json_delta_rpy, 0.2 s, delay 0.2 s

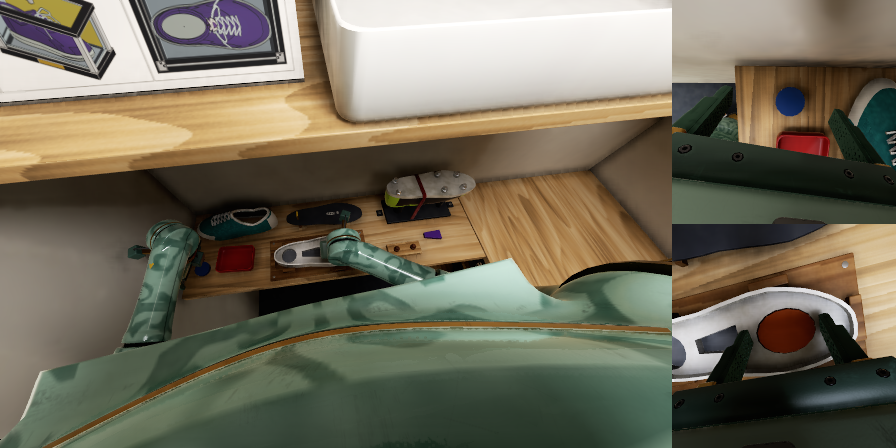R 352 -84 52, 38 -4 -92, -10 -100 0, 76. L 380 356 85, 11 37 -92, 96 -29 -1, 110. Base. Camera 88 -15 716, 46 -11 -88, -23 -97 0

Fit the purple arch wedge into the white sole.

{"right": {"position": {"x": -2.1, "y": -39.1, "z": 17.4}, "rotation": {"roll": 0.2, "pitch": 0.5, "yaw": -0.4}}}
